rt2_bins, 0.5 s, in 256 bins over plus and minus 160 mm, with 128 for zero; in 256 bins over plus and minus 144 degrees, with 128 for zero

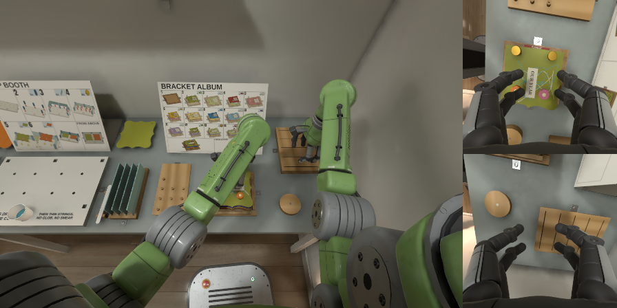R 494 -296 160, -1 9 -100, 100 9 0, 50, tips 19 -33 147, 18 33 147, -18 33 147, -18 -33 147. L 445 -32 113, -1 25 -97, 100 3 0, 53, tips 18 35 147, 18 -34 147, -18 -34 147, -18 34 147. Base. Head -5 57. Camera 104 -9 784, 54 -5 -84, -9 -100 0

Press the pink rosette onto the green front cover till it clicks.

0 128 129 128 128 128 128 155 128 128 128 128 128 128 128 128 128 128 128 128 113 161 162 123 127 122 82 128 135 128 128 120 128 128 120 128 128 135 128 128 128 128 128 128
